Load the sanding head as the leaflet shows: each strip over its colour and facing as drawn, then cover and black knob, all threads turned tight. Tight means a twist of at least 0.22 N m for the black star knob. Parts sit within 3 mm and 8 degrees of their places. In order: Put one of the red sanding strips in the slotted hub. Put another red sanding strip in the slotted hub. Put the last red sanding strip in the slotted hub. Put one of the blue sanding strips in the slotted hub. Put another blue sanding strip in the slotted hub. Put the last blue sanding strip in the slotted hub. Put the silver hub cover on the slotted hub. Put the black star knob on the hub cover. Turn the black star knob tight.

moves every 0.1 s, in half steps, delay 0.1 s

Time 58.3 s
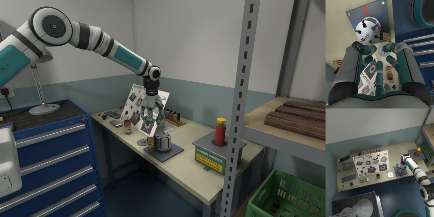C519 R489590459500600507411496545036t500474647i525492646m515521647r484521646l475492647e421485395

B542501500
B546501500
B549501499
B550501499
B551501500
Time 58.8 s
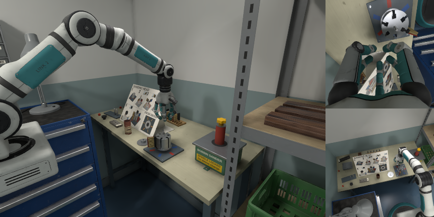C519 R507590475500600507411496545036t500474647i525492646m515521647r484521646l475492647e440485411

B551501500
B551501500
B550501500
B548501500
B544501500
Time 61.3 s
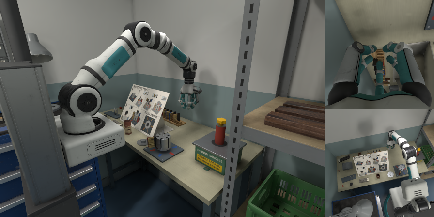C519 R537590520500600501405500532036t500474647i525492646m515521647r484521646l475492647e473488451

R425500588499464499500
R429506584500466500500
R439526572501470501500
R451548558501474501500
R463560542501482501500
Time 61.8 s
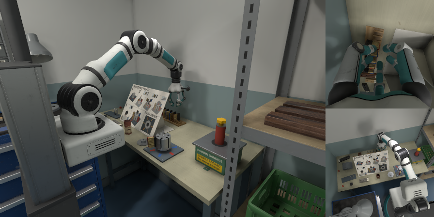C519 R520596542500600499400500503036t500474647i525492646m515521647r484521646l475492647e467496462

R475558528503488500500
R485540514
R493520505500498500500
R499504499500498500500
hold
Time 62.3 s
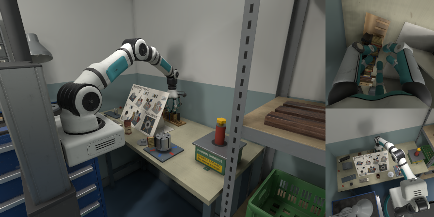C519 R516606546500600500400500497036t500474647i525492646m515521647r484521646l475492647e467502466

hold
hold
R508504494
R516510490
R519518487
R518524489
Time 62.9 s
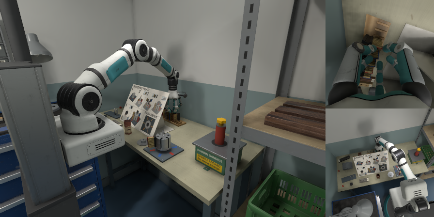C519 R518607545500600500400500497036t500474647i525492646m515521647r484521646l475492647e468504466

R511532494
R504536496t500502500i499501500m499499500r501500500l502501500
R500528497t500505500i496502500m497496500r503497500l505502500
R500512497t500505500
Rt500506500i496501501m497496500r501497501l505502500
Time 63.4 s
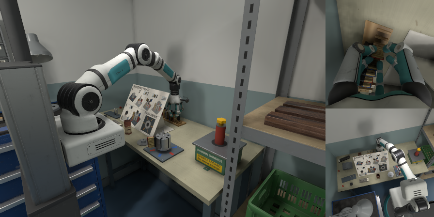C519 R520615544500600500400500497031t500477647i523493646m514519647r487520646l477493647e470507467

R498504496t500503500i496501500m497496500r501497501l503501500
Rt500500499i495501500m497496500r501496501l500499500
Rt500499499i495502499m500500499r501496500l500499499
Ri495502500r502496500
R500502497i495502500r502496500
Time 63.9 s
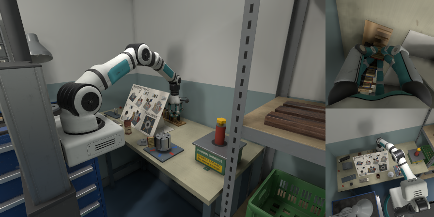C519 R520615544500600500400500497023t500479647i516495646m512516647r490514646l478494647e470508467

Ri496501500r502496500
Ri495502500r503496500
Ri495502500r500499500
Rt500504498i494502496m497496498r503495496l506501497
R500496497t500512494i484505489m491487492r510486489l517505491
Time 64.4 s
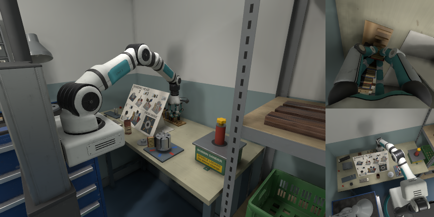C519 R520616544500600500400500497022t500478646i512496648m512517646r491511647l478494647e470508467

R500486497t500519489i476508480m485479484r517478480l526508483
R500472497t500518489i474510479m486481484r519478479l526506483
R501444496500504500500t500516491i476512480m487484487l523501487
R505418491500508500500t500513493i480512484m489488490r517483484l520498490
R517406478500522500500t500510495i483512487m491491493r515486487l516496492
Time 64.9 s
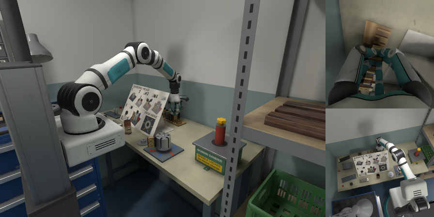C519 R520608544500600500400500499012t500484644i508494645m509511643r492508645l484499644e469502465

R530412460500538500500t500509495i484512488m492492494r515487488l515496493
R548434436500560500500r516486487l516495493
R557458417500578500500t500511494i483513486m490491492r517485485l517495491
R559480397500592500500t500513493i480514483m489488490r519483483l520495489
R551492385500600500500t500514491i478515480m487486488r520481480l523495487
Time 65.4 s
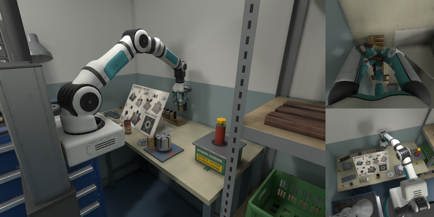C519 R531591529501600500412500548013t500483644i509494645m509511643r492508645l483498644e471489453

R532498376500604500500t500515491i477516479m486485487r521480479l524495486
R511498373500604500500
R481496376499604501500r521481480l524494486
R454496382499604501500
R431498397500600500500i478517480m486486487l524493486
